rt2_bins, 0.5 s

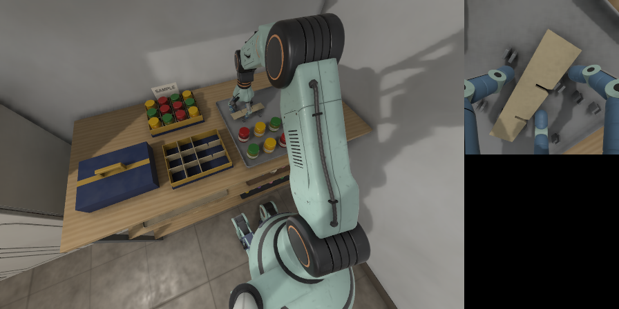R 550 -86 847, -1 0 -100, 100 8 -1, 72, tips 0 -44 147, 38 22 147, -38 21 147. Base. Camera 37 185 1433, 44 -19 -88, -39 -92 0

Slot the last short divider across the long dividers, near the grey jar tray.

0 128 128 127 128 128 128 149 128 134 128 122 126 129 134 125 128 128 128 128
